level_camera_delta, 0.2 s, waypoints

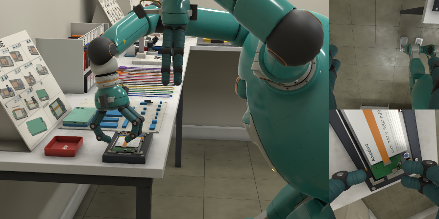R -105 449 1328, 20 98 -7, 91 -21 -36, 45, tips 0 -32 130, 12 30 130, -12 30 130. L 24 213 1088, 0 100 0, 9 0 100, 126, tips 0 75 145, 12 -74 147, -12 -74 147. Base. Camera 1251, 1 26 96, 100 -2 0

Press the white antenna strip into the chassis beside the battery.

R497500503500513501501t500500499i500501500m500501500 L500500501 B499500500
